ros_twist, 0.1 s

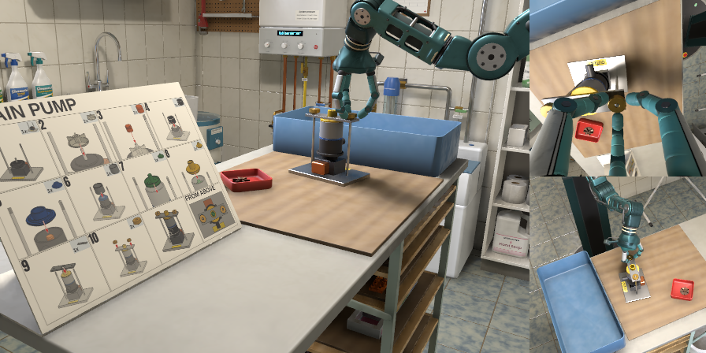R 600 164 177, -1 0 -100, -82 57 1, 31, tips 0 -25 152, 20 11 152, -20 12 152. Base. Camera -91 1160 371, 67 -68 -29, -71 -70 2

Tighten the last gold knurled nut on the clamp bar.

twist: {linear: {x: -0.004, y: 0.002, z: 0.010}, angular: {x: 0.06, y: -0.03, z: 1.98}}
gripper: {position: 0.023}
thumb: {thumb_x: 0.000, thumb_y: 0.000, thumb_z: 0.000}
index: {index_x: 0.000, index_y: 0.000, index_z: 0.000}
middle: {middle_x: 0.000, middle_y: 0.000, middle_z: 0.000}
cmd_vel: {linear: {x: 0.000, y: 0.000}, angular: {z: 0.00}}
